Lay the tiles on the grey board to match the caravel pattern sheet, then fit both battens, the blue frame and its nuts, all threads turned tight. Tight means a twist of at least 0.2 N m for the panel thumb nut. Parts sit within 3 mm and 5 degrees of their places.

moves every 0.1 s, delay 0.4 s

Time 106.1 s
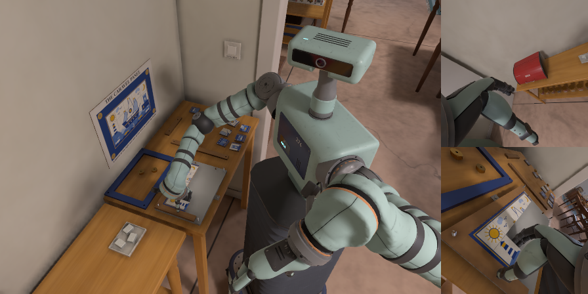C544 R459765439492598482539520590057t512505604i518574605m503574606e481700490 L514629303500600500595500531080t513510603i518411604m503410605e598626306

R502483504513502502500i500501500m500501501
R504486514511505502500
R507490531508510501500
R511493545504514500500
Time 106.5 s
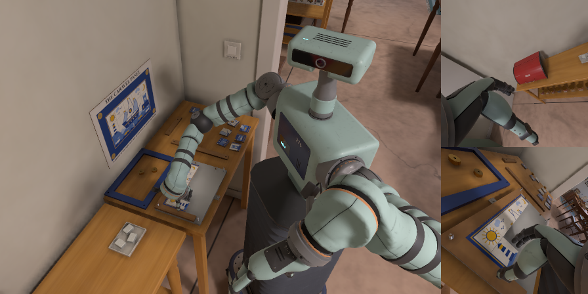C544 R460763440490599488539515591056t512505604i518573605m503573605e479697488 L514629303500600500595500531080t513510603i518411604m503410605e598626306

R514497555501516500500
R514499559501517500500e510496553
R514500559501518499500
R514500558500517499500
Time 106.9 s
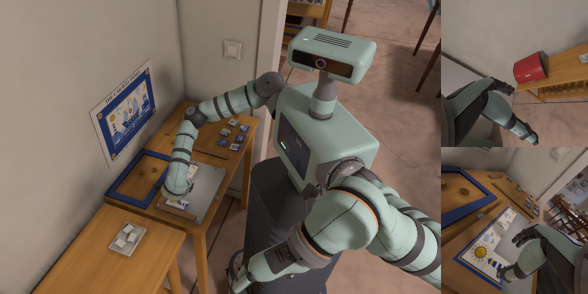C544 R461757447487599505547501588056t512505604i518574605m503574606e475689488 L514630303500600500595500531080t513510603i518411604m503410605e598626306

R514499558500517499500
R515499558500517499500
R515499558500517500500
R514499559501517500500
